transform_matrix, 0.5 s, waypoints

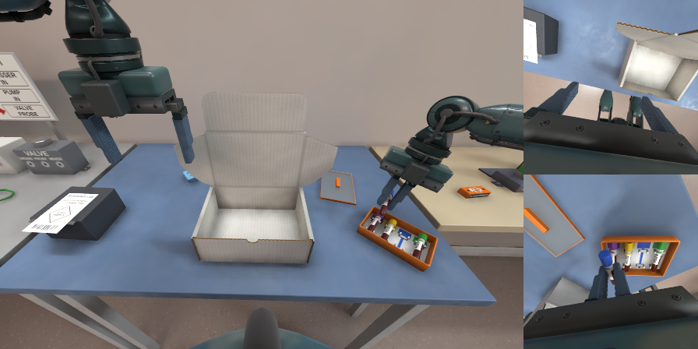R 435 -296 927, -10 25 -96, -57 -81 -15, 12. L 377 178 1094, 0 0 -100, 0 -100 0, 110. Base. Head 0 37. Camera 116 0 1251, 80 0 -60, 0 -100 0
right matrix: 0.815 -0.570 -0.104 0.435 -0.533 -0.809 0.249 -0.296 -0.226 -0.147 -0.963 0.927; gripper: 0.012
left matrix: 1.000 0.001 0.001 0.377 0.001 -1.000 -0.001 0.178 0.001 0.001 -1.000 1.094; gripper: 0.110
base: 0.000 0.000 0.000
head: 0.001 0.649

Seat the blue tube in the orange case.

right matrix: 0.641 -0.711 -0.289 0.377 -0.651 -0.703 0.286 -0.330 -0.406 0.004 -0.914 0.899; gripper: 0.010
left matrix: 1.000 0.001 0.001 0.376 0.001 -1.000 0.000 0.178 0.001 0.000 -1.000 1.094
